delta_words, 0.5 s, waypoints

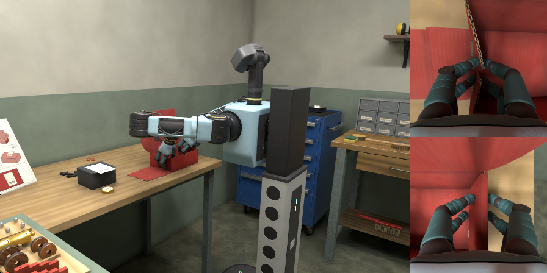R -109 464 1635, -48 82 32, 56 0 83, 17, tips 18 -12 130, 19 20 130, -19 20 129, -19 -28 130. L -196 484 1466, -26 93 25, 57 -6 82, 0, tips 18 10 130, 19 -5 130, -19 -10 127, -19 4 127. Base. Camera 508, 1 22 97, 100 -2 0

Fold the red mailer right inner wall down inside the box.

R left 2 down 5 away 6 tipaway 1 close 16t500509498i500488498m500490498r500512498 L left 2 down 5 away 1 tipaway 0t500494498i500509496m500513494r500488494 B500500500
